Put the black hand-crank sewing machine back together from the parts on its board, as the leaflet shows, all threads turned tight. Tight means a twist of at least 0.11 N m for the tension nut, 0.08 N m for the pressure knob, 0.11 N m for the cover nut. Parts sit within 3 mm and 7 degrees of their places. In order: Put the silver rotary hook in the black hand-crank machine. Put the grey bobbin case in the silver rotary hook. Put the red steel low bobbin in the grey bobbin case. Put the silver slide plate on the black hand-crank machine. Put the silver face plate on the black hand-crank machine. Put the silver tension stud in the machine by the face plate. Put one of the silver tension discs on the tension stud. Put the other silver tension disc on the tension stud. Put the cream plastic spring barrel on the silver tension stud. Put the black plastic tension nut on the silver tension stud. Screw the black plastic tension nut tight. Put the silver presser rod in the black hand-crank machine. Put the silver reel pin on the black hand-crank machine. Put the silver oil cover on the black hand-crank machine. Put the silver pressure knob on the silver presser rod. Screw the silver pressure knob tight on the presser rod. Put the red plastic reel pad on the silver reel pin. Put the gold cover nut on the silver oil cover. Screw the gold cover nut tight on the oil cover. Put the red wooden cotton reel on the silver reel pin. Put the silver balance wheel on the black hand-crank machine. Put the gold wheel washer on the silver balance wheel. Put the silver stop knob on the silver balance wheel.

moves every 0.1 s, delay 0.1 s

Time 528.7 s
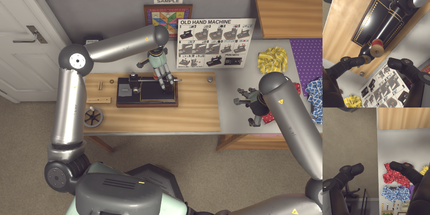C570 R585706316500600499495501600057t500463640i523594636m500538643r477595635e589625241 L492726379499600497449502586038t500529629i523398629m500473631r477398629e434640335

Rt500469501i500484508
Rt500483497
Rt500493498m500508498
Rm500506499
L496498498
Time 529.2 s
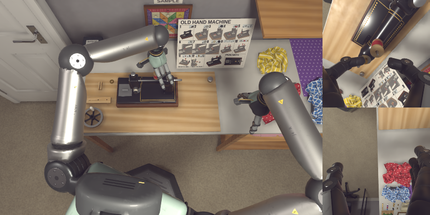C570 R585706316500600499495501600126t500425645i523575646m500571647r477575646e589625241 L492726379499600497449502586038t500529629i523398629m500473631r477398629e434640335

L487492496
L475483493
L462475490501499500500
L454470488502498500500e459479487
L453469487e461475481
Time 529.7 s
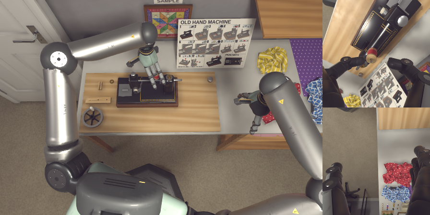C570 R585706316500600499495501600126t500424645i523575646m500574647r477575647e589625241 L480718376499600499448501586038t500529629i523398629m500473631r477398629e423636334

L458471487501499500500e467479481
L469479491e477488487
L480487494
L490493497
L497498499
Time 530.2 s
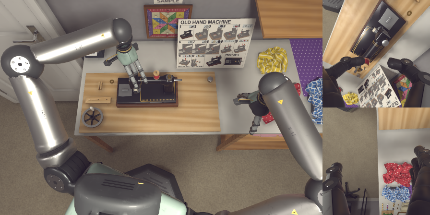C570 R585706316500600499495501600126t500424645i523575646m500574647r477575647e589625242 L462707371500600500447500585038t500529629i523398629m500473631r477398629e405626325

L500499499500499500500
hold
L499499498500500500500
L499499499 B500500501
B500500506
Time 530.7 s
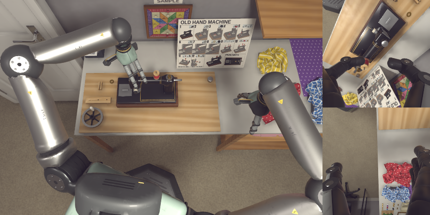C570 R585706316500600499495501600126t500424645i523575646m500574647r477575647e589625242 L462707371500600500446500584038t500529629i523398629m500473631r477398629e404626325

B500500516
B500500526
B500501537
B501501547
B501501555
